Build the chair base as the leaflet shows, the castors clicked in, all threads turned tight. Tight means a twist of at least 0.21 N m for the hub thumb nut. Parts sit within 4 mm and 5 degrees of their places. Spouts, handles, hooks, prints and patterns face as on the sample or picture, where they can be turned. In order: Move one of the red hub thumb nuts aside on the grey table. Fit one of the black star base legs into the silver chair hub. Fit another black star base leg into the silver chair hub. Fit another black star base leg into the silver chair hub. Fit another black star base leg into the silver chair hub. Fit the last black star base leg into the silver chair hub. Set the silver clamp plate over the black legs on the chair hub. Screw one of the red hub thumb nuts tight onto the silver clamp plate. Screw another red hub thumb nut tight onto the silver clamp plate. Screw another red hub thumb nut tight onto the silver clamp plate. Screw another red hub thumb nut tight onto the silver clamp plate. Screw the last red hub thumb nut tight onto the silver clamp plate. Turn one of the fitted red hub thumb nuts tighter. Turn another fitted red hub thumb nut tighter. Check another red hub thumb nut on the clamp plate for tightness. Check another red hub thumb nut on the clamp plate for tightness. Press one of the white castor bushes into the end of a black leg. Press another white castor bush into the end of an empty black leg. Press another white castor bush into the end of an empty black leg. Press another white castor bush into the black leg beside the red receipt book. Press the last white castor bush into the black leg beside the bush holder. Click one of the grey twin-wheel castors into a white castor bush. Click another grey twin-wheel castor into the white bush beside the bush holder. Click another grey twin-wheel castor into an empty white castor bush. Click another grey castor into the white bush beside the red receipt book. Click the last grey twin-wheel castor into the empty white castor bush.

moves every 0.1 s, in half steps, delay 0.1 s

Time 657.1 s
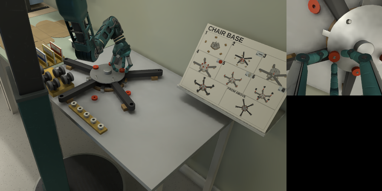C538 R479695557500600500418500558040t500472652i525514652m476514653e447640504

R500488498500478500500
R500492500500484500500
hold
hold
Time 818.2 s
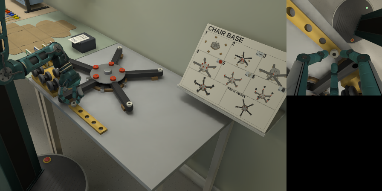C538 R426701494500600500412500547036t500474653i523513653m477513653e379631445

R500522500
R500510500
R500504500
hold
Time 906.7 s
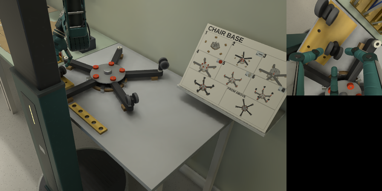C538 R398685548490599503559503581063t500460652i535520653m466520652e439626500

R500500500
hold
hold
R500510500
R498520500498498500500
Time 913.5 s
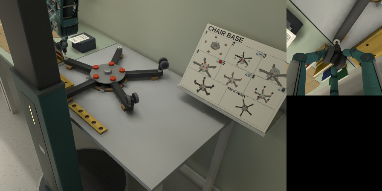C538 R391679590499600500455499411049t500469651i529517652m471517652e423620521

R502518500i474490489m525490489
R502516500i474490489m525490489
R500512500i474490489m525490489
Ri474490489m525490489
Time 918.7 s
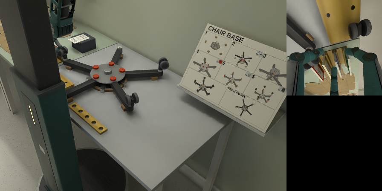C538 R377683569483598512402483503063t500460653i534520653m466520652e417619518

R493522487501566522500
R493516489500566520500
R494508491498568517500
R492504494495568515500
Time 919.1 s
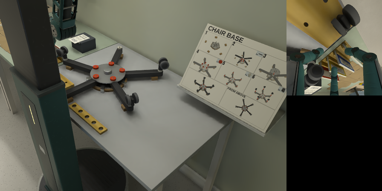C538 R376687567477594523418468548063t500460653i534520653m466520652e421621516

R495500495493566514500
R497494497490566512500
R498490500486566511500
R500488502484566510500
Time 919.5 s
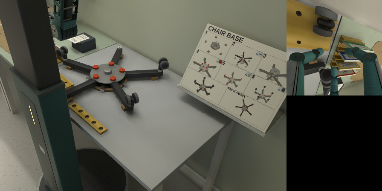C538 R374686566481594528455466582063t500460653i534520653m466520652e422621516

R500484500481566506500
R497482497478566503500
R493484487475564499500
R490488476475562497500
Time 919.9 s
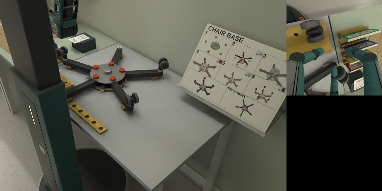C538 R374683565490597522501478598063t500460653i534520653m466520652e422621518

R486496464475564497500
R482500455477564497500
R479506445481562498500
R479510443485558499500
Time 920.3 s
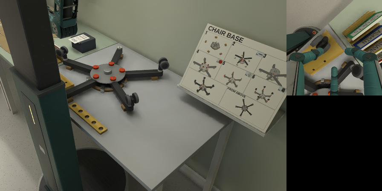C538 R371682557499600507545495589063t500460653i534520653m465520652e422621519

R483510453490546500500
R488506466494532499500
R494504481498516500500
hold
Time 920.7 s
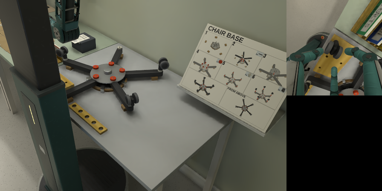C538 R368684547500600500570500572063t500460653i534520653m465520652e425623513

R500500500
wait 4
R502500500
hold
hold
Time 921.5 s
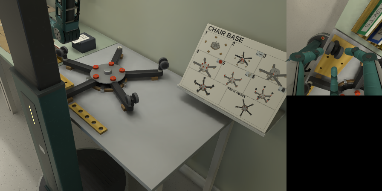C538 R367684547500600501570500572063t500460653i534520653m465520652e425623512

hold
R502510500
R502522500
R502538502
R500546502
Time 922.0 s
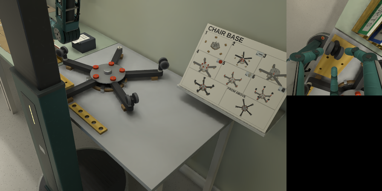C538 R368686547500600500570500572063t500460653i534520653m465520652e426623512

R500542500
R498528500
R498514500
hold
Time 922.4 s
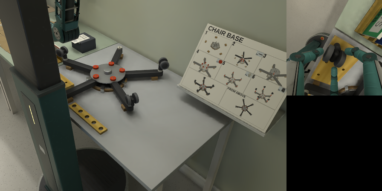C538 R368695547500600500570500572063t500460653i534520653m465520652e425623513

hold
hold
Rt500506500i495497500m504497500
Rt500512500i490494500m509495500
Rt500512500i489494500m510494500
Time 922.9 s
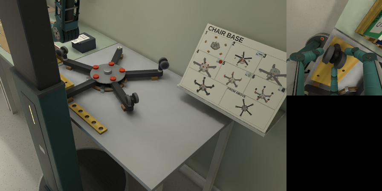C538 R368695547500600501570500572061t500461653i533519653m466520652e425622513

Rt500502500i500500499m499501500
Rt500506497i490494496m510495497
Rt500514494i480489491m520489492
Rt500520492i474485488m527485488
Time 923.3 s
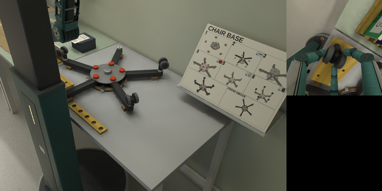C538 R368695547500600501570500572052t500468653i530517653m469518653e425623513

Rt500518493
hold
hold
R500484500
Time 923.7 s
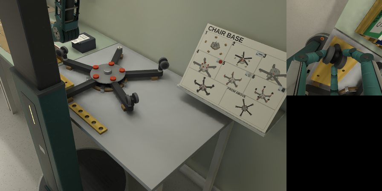C538 R368695547500600501570500572049t500470652i529517652m470517652e425623513

R502470500500502500500i474486488
R509460502500504500500
R517458504500510500500i474487488m526486488
R535450511500520500500i474487488m526486488
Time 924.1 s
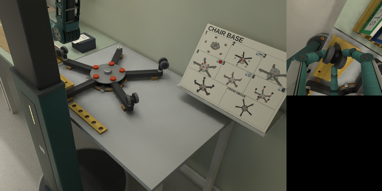C538 R369689548500600501571500570048t500470652i529517652m470517652e426623512

R551444517500530500500i474487488m526486488
R562438519498536498500i474487488m526486488
R566436520498540498500i474487488m526487488
R566436520500540500500i474487488m526487488
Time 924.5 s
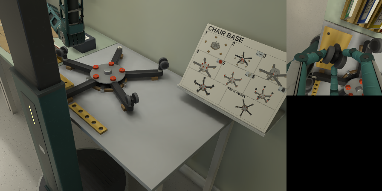C538 R380676551500600500585500552048t500470652i529517652m470517652e432625507

R566436520502538500500i474487488m526487488
R566436520500538498500i474487488m526487488
R566436520500540498500i474487488m526487488
R562438521500538498500i474488488m526487488
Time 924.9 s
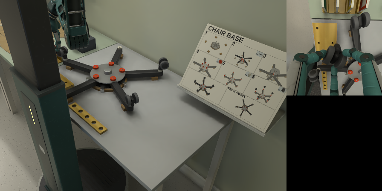C538 R394663555499600500597501525048t500470652i529517652m470517652e437625503

R557444518500534498500i474488488m526487488
R544458513500526498500i474488488m526487488
R526472508502516498500i474488488m526487488
R512486506502508500500i474488488m526487488
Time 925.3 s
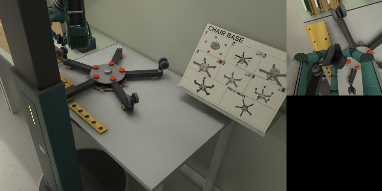C538 R405652558500600500600500503048t500470652i529517652m470517652e439625503

Ri473488488m526487488
Ri473488488m527488488
R500500500i473488488m527488488
Ri473489488m527488488
R500506500i473489488m527488488e498506502
R500518500i473489488m527488488e498518502
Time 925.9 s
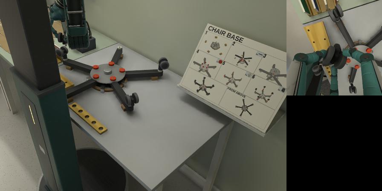C538 R406651559500600501600500501048t500470652i529517652m470517652e439625503

R500530500i473489488m527488488e498532502
R500542500i473489488m527488488e500540502
R500550500i473489488m527488488e500544498
R500554500i473489488m527488488e502544498
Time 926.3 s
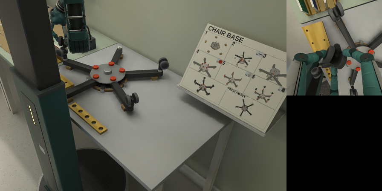C538 R406657559500600501600500501048t500470652i529517652m470517652e439631503

R500550500i473489488m527488488e500544498
R502544500i473489488m527488488e500544500
R502542500i473490488m527488488e500542502
R500542500i473490488m527489488e500542502
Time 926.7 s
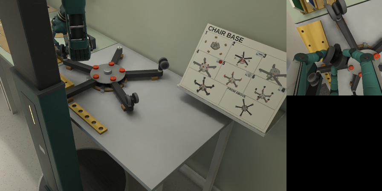C538 R406668559500600501600500501048t500470652i529517652m470517652e439641502

R500542498i473490488m527489488e498542502
R500542498t500516494i473490488m527489488e500544502
R500544500i472490488m528489488e498544502
R500544500i472490488m528489488e500544502
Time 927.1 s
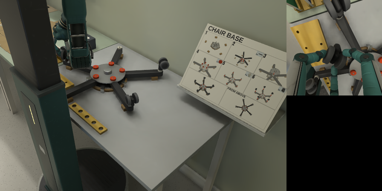C538 R406677559500600501600500501048t500470652i529517652m470517652e439650502

R500542500i472490488m528489488e498544502
R500542500i472490488m528489488e498544502
R500536500i472490488m528489487e499544504
R500526500i472490488m528489487e498538509
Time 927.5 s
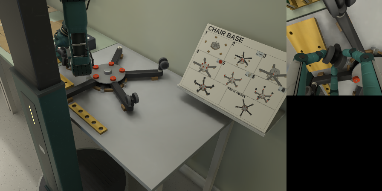C538 R406687559500600501600500501048t500470652i529517652m470517652e439660502

R500512500i472490488m528489487
Ri472490488m528489488
Ri472490488m528489487
Ri472490488m528489487
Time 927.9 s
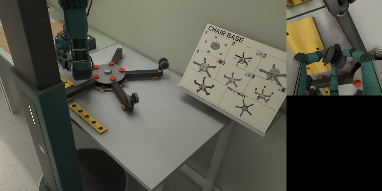C538 R406690559500600501600500501048t500470652i529517652m470517652e439665503

Ri472490488m528489487
Ri472490488m528489487
R502490508502500500500i472490488m528489487
R505476521506500501500t500515494i472490488m528489487
R509458541515500503500i472490488m528489487
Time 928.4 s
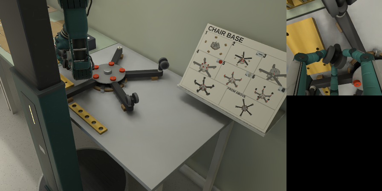C538 R406689560500600502600500501048t500470652i529517652m470517652e439665504

R515444558521498503500i472490488m528489487
R519444576525496503500i472490488m528489488
R523456591523494503500i472490488m528489488
R528478598518490500500i471490488m529489487
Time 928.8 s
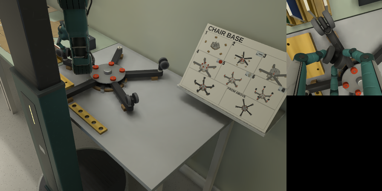C538 R409678574497598517600502503048t500470652i529517652m470517652e437663513

R533502601515484495500i471490488m529489487
R535524601514476489500t500515495i471491488m528489488
R536540595513470487500i471491488m528489488
R538550588514462480500i471491488m529489488
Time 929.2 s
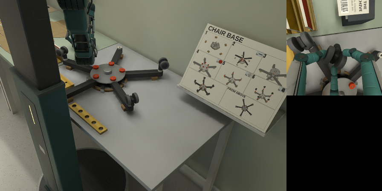C538 R416680596499596527598497517048t500470652i529517652m470517652e438660526

R541554581517452476500i471491487m529489487
R543550572518446471500i471491487m529489487
R542544560520444469500i471491488m528490488
R540532550521442467500i471491488m528490488
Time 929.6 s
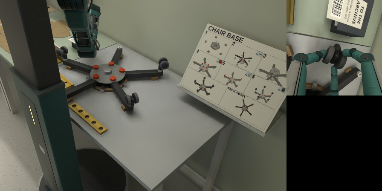C538 R425690613504592539584476548048t500470652i529517652m470517652e440655536

R538522543524440468500i471491488m529490488
R535512537520440469500i471491488m529490487
R535506535518440469500i471491487m529490487
R532502534513440468500i471491488m528490488
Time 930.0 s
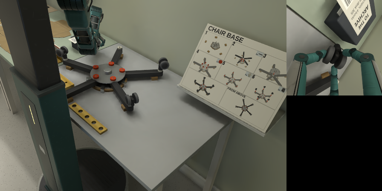C538 R434694623504584554549451572048t500470652i529517652m470517652e440653540

R532500532508438470500t500514495i471491488m528490488
R529494530501438469500i471491488m529490488
R529492528497438470500i471491487m529490487
R528488524493438471500i471491487m529490487
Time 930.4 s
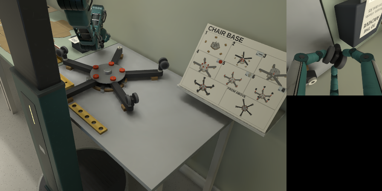C538 R440694630496582558501442582048t500470652i529517652m470517652e441650545

R530484522489438470500i471491488m528490488
R529480518485438471500i471491488m528490488
R528478514483440471500i471491487m529490487
R531472511483440471500i471491487m529490487
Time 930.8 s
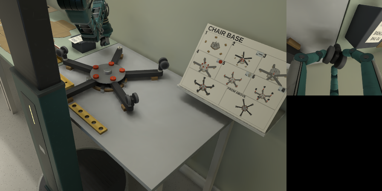C538 R447691634490588547452454575048t500470652i529517652m470517652e442643554

R535466509482438473500i471491487m529490487
R542460503480438476500i471491487m529490487
R549456497477440479500i471491487m529490487
R559460491475442481500i471491487m529490487
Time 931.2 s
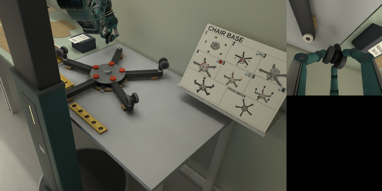C538 R455684635490595529417476550048t500470652i529517652m470517652e443635561

R570470484475444481500i471491487m529490487
R564482482480454484500i471491487m529490487
R549490483485468487500i471491487m529491487
R528496490492482492500i470491487m529491487
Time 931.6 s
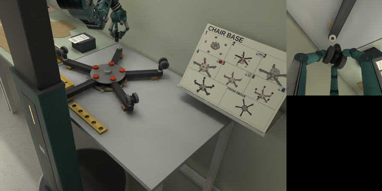C538 R468678631494599510402493519048t500470652i529517652m470517652e447631564

R511498495497494497500i470491487m529491487
Ri470492487m529491487
Rt500513495i470492487m529491487
Ri470492487m529491487
Ri470492487m529491487
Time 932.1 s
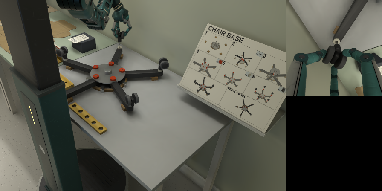C538 R471678630497600507401496514048t500470652i529517652m470517652e448631564

Ri470492487m529491487
Ri470492488m529491488
R500500500i470492488m529491488
R500506498i470492487m529491487
R499516496498500498500i470492487m529491487
R499520496i470492487m529491487
R500518498t500513496i470492488m529491488
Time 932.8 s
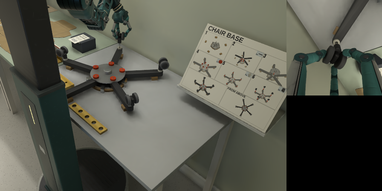C538 R471680630497600506401496514048t500470652i529517652m470517652e448632564

R500516500i470492488m529491488
R500514500i470492487m529491487
R500508500i470492487m529491487
Ri470492488m529491488
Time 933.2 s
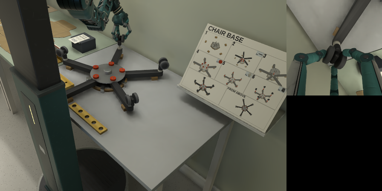C538 R471683629497600506401497514049t500470652i529517652m470517652e448632563

R500500500i470492488m529491488
Ri470492488m529491488
Rt500514495i469491486m533489484
R502506500t500524490i458484476m542482474
R504514499t500526488i456483473m544481471
R504514499i456483473m544481471
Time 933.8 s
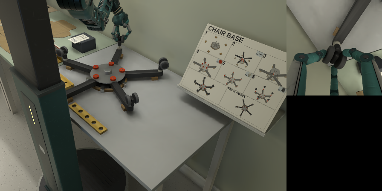C538 R471684629497600506401497514048t500470652i529516652m471517651e448632563

Ri456483472m544481471
Ri456483472m544481471
Ri456483473m544481472
Ri456483473m544482472
R500504500i456483473m544482472
R498512500498500500500i456483473m544481472
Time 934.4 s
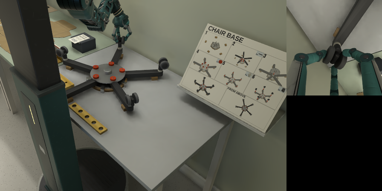C538 R471686629497600506401496514047t500471652i528516652m471517651e448632563

R498518500496500501500i456483473m544481472
R498520498i456483473m544482472
R499526494496500501500i456483473m544482472
R499530494t500524489i456484474m543483474
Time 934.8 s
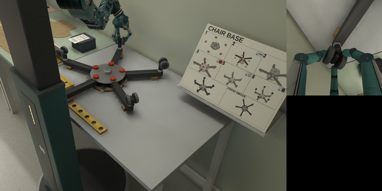C538 R471688630497600505401497514047t500471651i528516652m471517651e448631564

R499532494494500501500t500529485i461478476m538478477
hold
R499524494498500500500
R497512497
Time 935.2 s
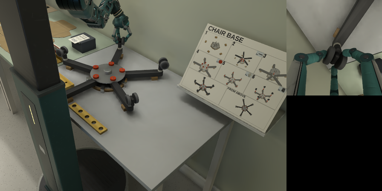C538 R471688630497600504401497514047t500472651i528516651m471517651e448629565

R498502498500498500500
R498494500502500500500
R498492500
hold
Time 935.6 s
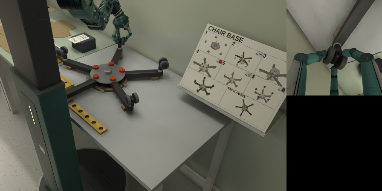C538 R471687630497600505401496514047t500472651i528516652m471517651e448632564

hold
R500496500t500519492i473484487m527484488
R500500500500500500500t500505498i493496498m507496498
Rt500499500i501500500m499500500
R500498500t500499500
